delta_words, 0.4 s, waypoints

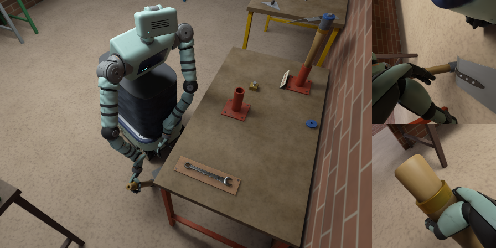R -325 1400 608, 48 45 -75, -85 46 -27, 0, tips 13 33 100, 19 49 102, 6 40 102. L -172 1411 880, 36 82 -44, 90 -18 40, 75, tips 13 5 105, 18 -83 105, 3 -83 106. Base. Camera 1657, -2 78 62, 100 3 0

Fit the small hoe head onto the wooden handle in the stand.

R left 4 up 2 away 4 cw 3 tipleft 2t500525488i498491497m498492496 L right 0m500500500 B500501499
